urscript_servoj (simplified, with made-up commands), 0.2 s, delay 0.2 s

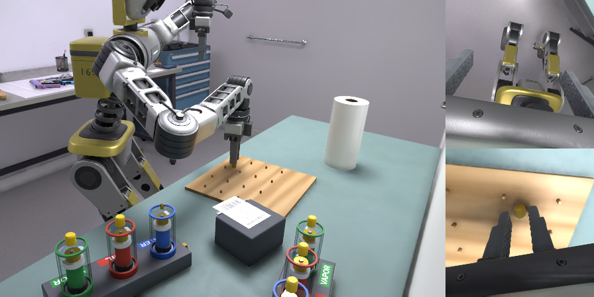R joints 58 50 -64 121 -107 101 77, 369 -192 40, 0 0 -100, 23 97 0, 23. L joints 126 40 -82 126 -49 98 -89, 255 115 287, 0 0 -100, 0 -100 0, 110. Torso joints 375. Base. Camera 311 -1145 476, 2 92 -39, 100 0 5
right: servoj([1.0136, 0.8754, -1.1124, 2.1074, -1.8673, 1.7557, 1.3524])
right: rq_move(203)
left: servoj([2.1922, 0.7015, -1.4268, 2.2013, -0.8586, 1.7026, -1.5559])
left: rq_move(0)
set_torso([0.375])
set_base([0.000, 0.000, 0.0000])

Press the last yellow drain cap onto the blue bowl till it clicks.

right: servoj([0.9835, 0.8766, -1.1320, 2.0969, -1.9057, 1.7225, 1.3423])
set_base([0.000, 0.000, 0.0004])
